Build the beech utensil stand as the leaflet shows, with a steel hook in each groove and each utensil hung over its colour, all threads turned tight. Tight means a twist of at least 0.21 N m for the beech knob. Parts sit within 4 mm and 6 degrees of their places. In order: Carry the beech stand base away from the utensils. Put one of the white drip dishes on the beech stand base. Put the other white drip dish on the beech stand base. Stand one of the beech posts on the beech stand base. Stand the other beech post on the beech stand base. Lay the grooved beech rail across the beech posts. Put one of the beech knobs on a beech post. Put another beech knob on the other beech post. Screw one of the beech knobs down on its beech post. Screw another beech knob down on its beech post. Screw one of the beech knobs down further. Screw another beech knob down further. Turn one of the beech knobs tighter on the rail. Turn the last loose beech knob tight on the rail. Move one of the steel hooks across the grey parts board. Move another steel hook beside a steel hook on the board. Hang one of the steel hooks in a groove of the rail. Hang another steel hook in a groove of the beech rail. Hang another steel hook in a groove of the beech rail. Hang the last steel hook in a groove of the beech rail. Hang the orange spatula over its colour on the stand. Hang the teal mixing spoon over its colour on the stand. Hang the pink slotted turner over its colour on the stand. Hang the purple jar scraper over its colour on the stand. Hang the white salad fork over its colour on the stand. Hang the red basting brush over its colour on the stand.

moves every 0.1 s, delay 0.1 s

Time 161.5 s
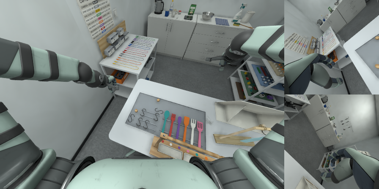C556 R611587356531595502546483587040t513513605i520566606m505565605r492534555e582516269 L458618337500600499491499400040t512487605i520434605m505434605r492466555e431514276 E500555

L521547499501506500500
L520549500500506500500
L520549500500506500500
L520548501500506500500
L520548500501506500500
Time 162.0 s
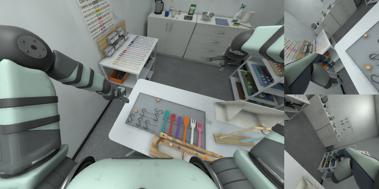C556 R611587356531595502547483587040t513513605i520566606m505565605r492534555e581516269 L469644338500600499480499402040t512487605i520434605m505434605r492466555e439532295 E500555

L520548499501505500500
L520548499500506500500
L520547500500506500500
L519547500501506500500
L518545500501505500500
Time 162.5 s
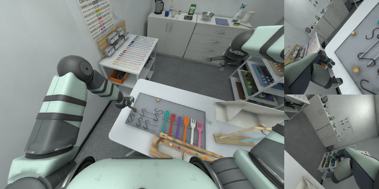C556 R611587356531595502547483587040t513513605i520566606m505565605r492534555e581516269 L480669338500600500470500405040t512487605i520434605m505434605r492466555e449555305 E500555

L516539500500505500500
L512528500
L507517499501502500500
L502507499
hold
